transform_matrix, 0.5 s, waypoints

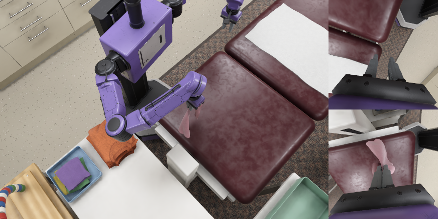R 450 -137 1016, 0 0 -100, -98 17 0, 6. L 329 407 942, 0 0 -100, -100 0 0, 30. Base. Camera 654 -547 2024, -26 30 -92, 80 60 -4
right matrix: -0.174 -0.985 -0.002 0.450 -0.985 0.174 0.001 -0.137 -0.001 0.002 -1.000 1.016; gripper: 0.006
left matrix: -0.002 -1.000 0.002 0.329 -1.000 0.002 0.003 0.407 -0.003 -0.002 -1.000 0.942; gripper: 0.030
base: 0.000 0.000 0.000

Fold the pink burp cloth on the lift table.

right matrix: -0.174 -0.985 -0.002 0.450 -0.985 0.174 0.001 -0.137 0.000 0.002 -1.000 1.016; gripper: 0.000
left matrix: -0.002 -1.000 0.002 0.329 -1.000 0.002 0.003 0.407 -0.003 -0.002 -1.000 0.941
